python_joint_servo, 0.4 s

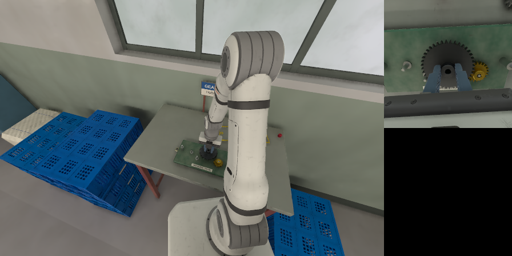R joints 1 26 134 0 20 22, 434 -4 77, 0 0 -100, -39 -92 0, 26. Torso joints 573. Base. Camera 3 141 753, 67 -8 -74, -11 -99 0
arm.servo_j([0.011, 0.458, 2.331, 0.001, 0.356, 0.383])
arm.gripper.move(0.026)
torso.move(0.573)
base.move(0.000, 0.000, 0.000)

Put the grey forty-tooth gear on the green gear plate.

arm.servo_j([0.011, 0.465, 2.329, 0.001, 0.351, 0.366])
arm.gripper.move(0.001)
